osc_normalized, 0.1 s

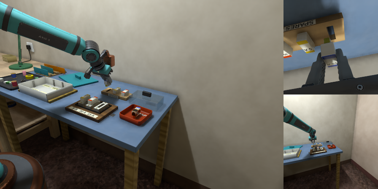R 696 -165 865, 55 11 -83, -20 98 0, 21. Camera 97 -887 1203, 72 56 -41, 63 -77 5

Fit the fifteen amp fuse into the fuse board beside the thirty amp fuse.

[-0.110, -0.096, 0.023, 0.000, 0.000, 0.000, 1.00]
